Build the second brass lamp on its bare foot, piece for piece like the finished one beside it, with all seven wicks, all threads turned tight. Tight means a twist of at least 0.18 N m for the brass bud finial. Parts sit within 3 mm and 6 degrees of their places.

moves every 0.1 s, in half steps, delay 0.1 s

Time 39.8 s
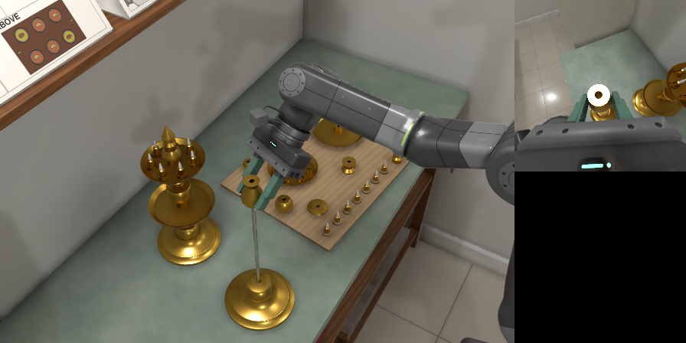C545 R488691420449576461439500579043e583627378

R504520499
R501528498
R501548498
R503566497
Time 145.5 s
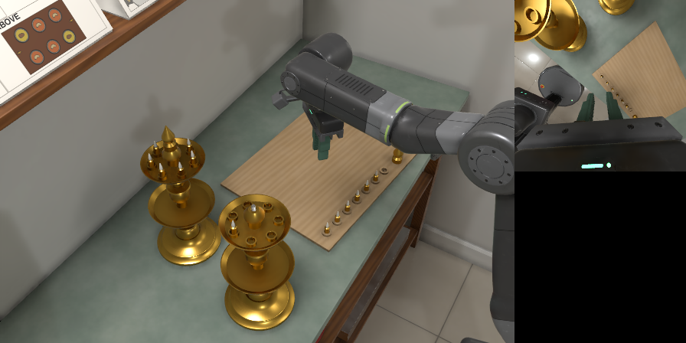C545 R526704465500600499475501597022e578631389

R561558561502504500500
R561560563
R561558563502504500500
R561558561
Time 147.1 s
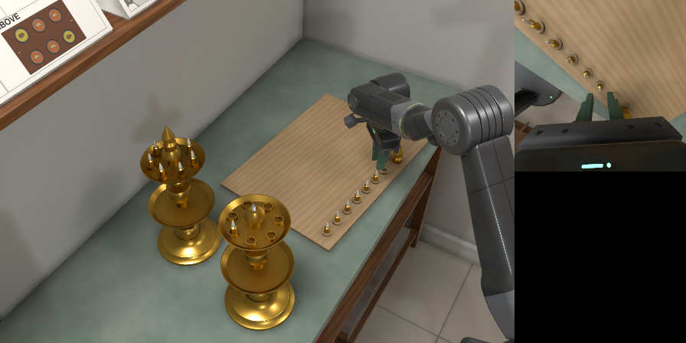C545 R568759509500600500483500598025e583654429

hold
hold
hold
R501498496
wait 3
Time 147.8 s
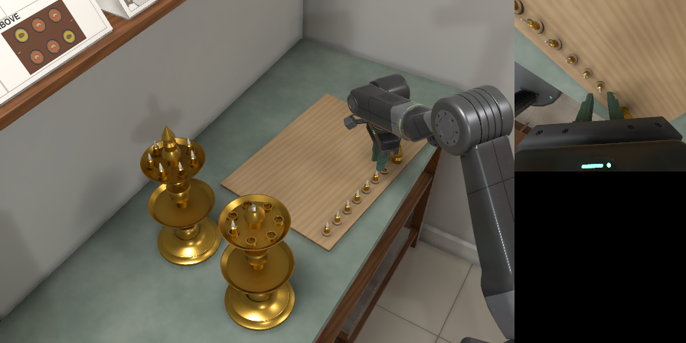C545 R568759509500600500483500598025e582654429

R500518498
R500538498
R501546498
R501542496
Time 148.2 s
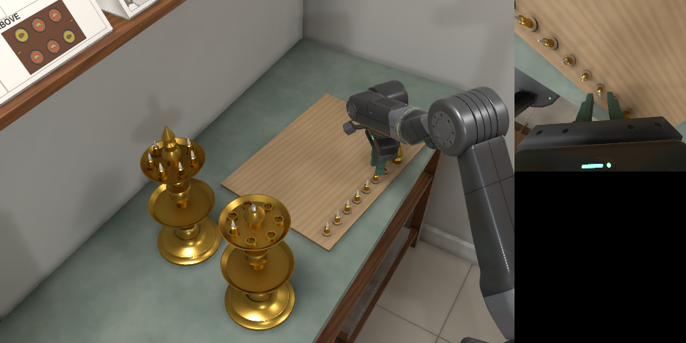C545 R568765509500600500483500598025e582656431

R501532496
R500520498
hold
R501500498
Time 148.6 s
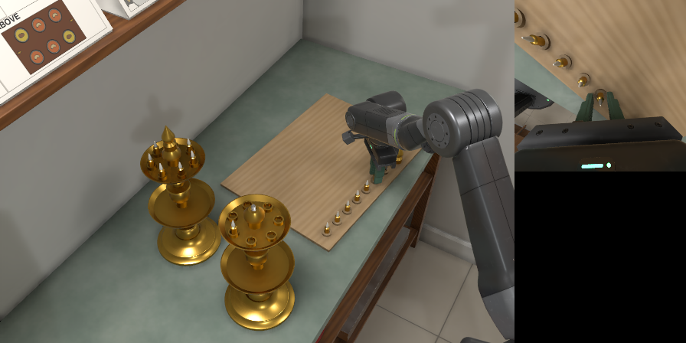C545 R568771509500600500483500598025e581659433

R501498498500500500475
hold
hold
hold
hold
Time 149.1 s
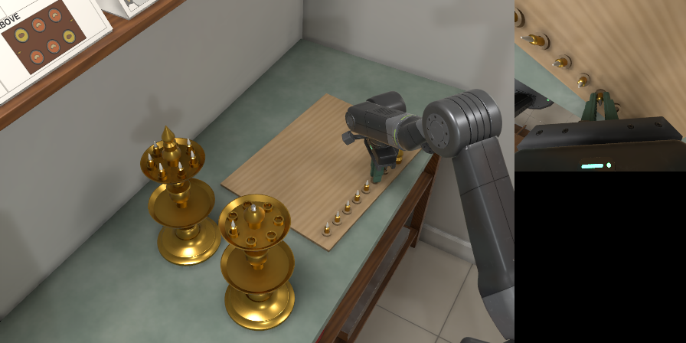C545 R568771508500600500483500598012e581659434

hold
R501478498
R501458498
R498444492
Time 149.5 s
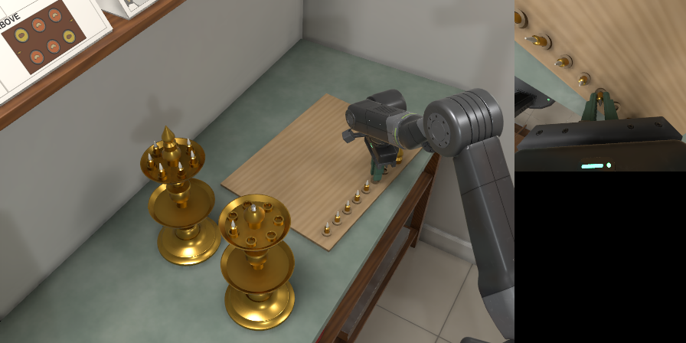C545 R568768508500600500483500598012e581659433

R492440485500498500500
R482446470500494500500
R474452453500490500500
R463448437500486500500
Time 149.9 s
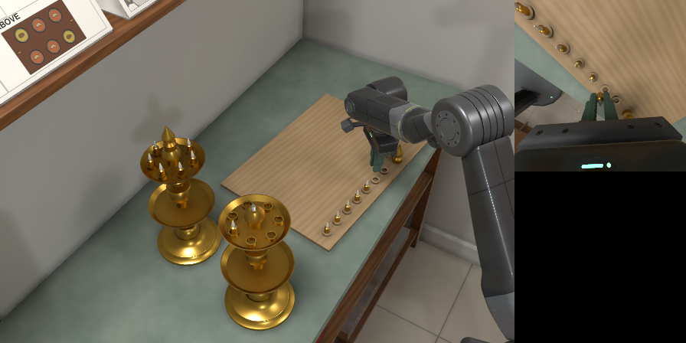C545 R565757504500600500480500598012e582652427

R457440428500482500500
R455438423500482500500
R455440423498482500500
R455440423498482500500
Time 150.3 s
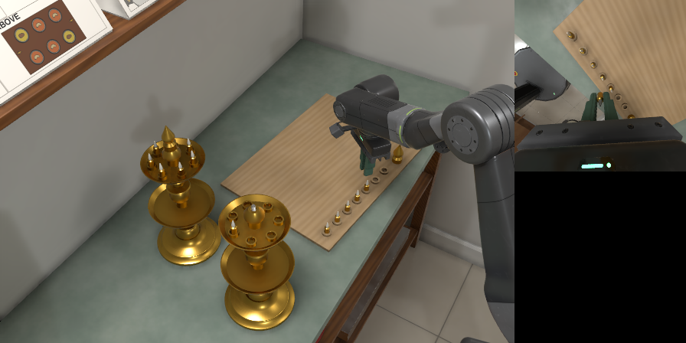C545 R555744488500600500467500594012e581642413

R453440423500484500500
R453438423500484500500
R455438423498482500500
R455440423498482500500
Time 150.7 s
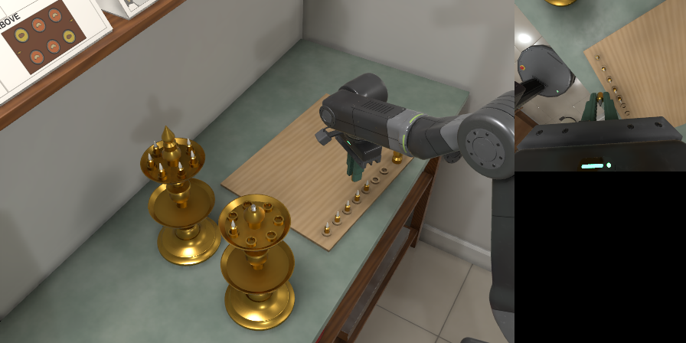C545 R544731471500600500455500589012e581634398

R453440423500482500500
R453440423500482500500
R455440423498482500500
R456440425498484500500
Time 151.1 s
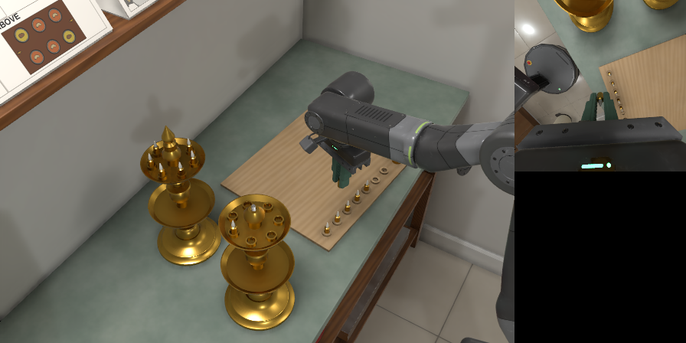C545 R534718455501600500443500582012e584628385

R454438425500484500500
R453440423500482500500
R453440423498482500500
R453440423499484502500
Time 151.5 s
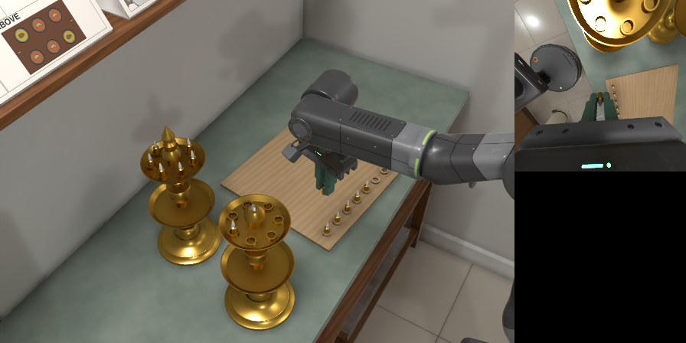C545 R523704438501600501432500573012e587625375

R450446426498484500500
R444458434498486500500
R436470442500492500500
R429484450500496500500
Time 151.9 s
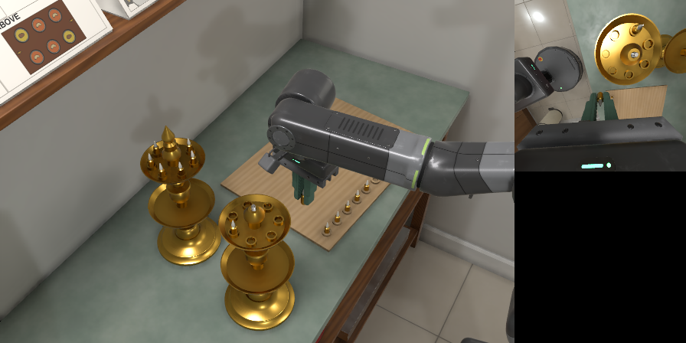C545 R511693422500600500424500566012e587625369

R425494457
R427500463
R434504467
R450514474
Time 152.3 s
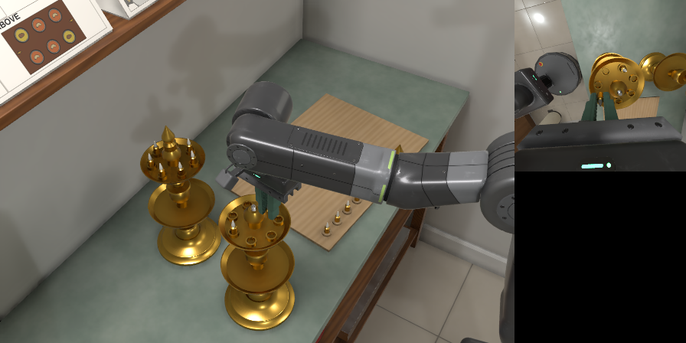C545 R494692413501600500424501565012e577627369

R464524480
R481530490
R495532495
R502520500
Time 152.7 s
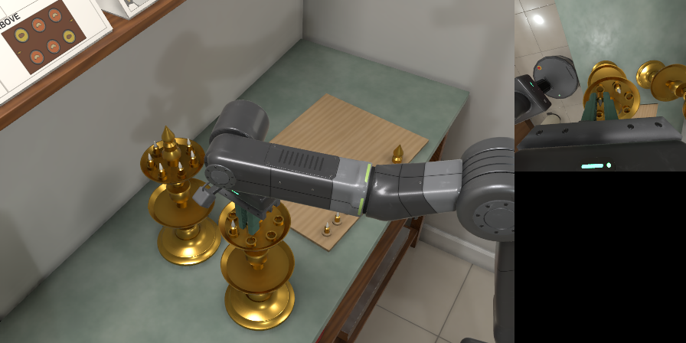C545 R487697410501600500424500565012e570630369

hold
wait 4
R504498499
hold
hold
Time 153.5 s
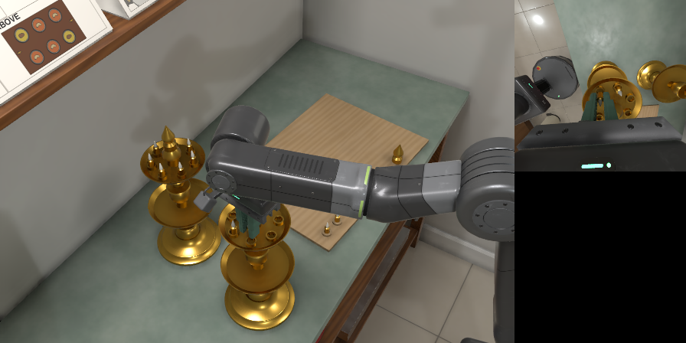C545 R487700410500600500424500565012e570630369

hold
R502510500
R502518500
R502518500
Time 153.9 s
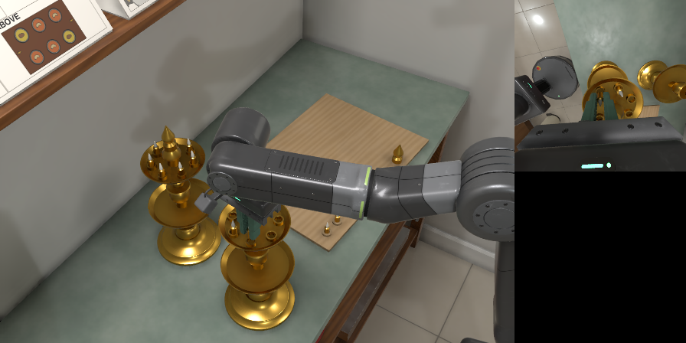C545 R488702410501600500424500565012e570630369

R504514499
R504512499
R502510500500500502510
hold
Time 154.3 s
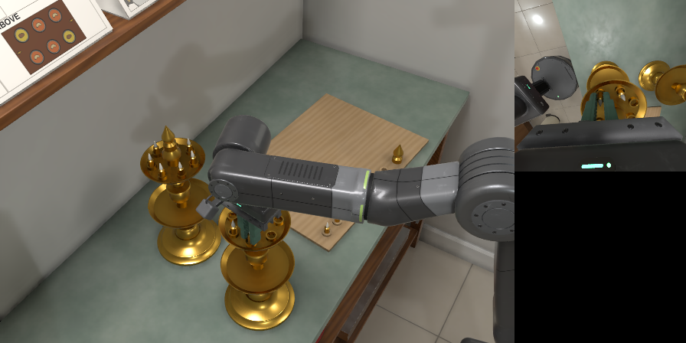C545 R488705410500600500424500565012e569630369

hold
hold
hold
hold
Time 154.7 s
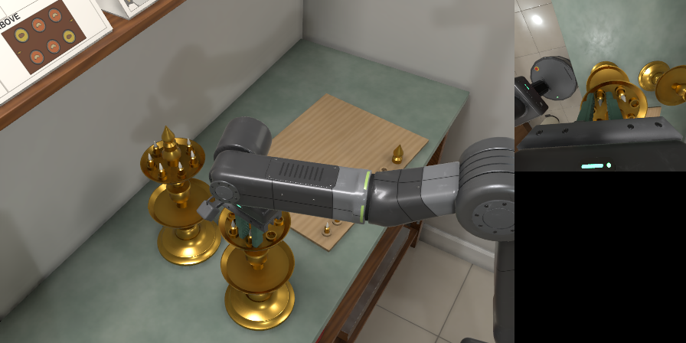C545 R488706410500600500424500565022e569630369

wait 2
R502476500
R502450500
R506434500
R512436505500502500500
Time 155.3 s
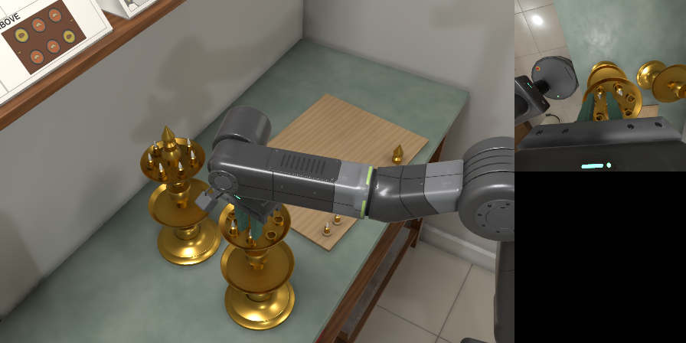C545 R488698410500600500424500565022e570630369

R527460516500506500500
R544490528500510498500
R559518537500514500500
R566538541500516500500
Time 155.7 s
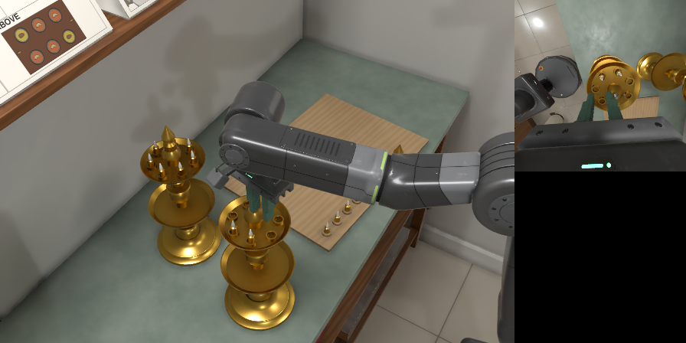C545 R495692415500600500428500569022e574628369

R572546548500518500500
R574552553500520500500
R575552557500520500500
R572550562500520500500
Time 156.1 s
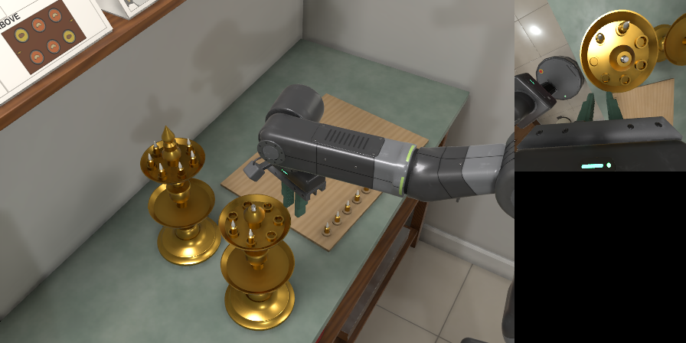C545 R511703426500600500438500579022e582626371

R567548568502520500500
R562548573502520500500
R557548578502520500500
R554546581501520498500
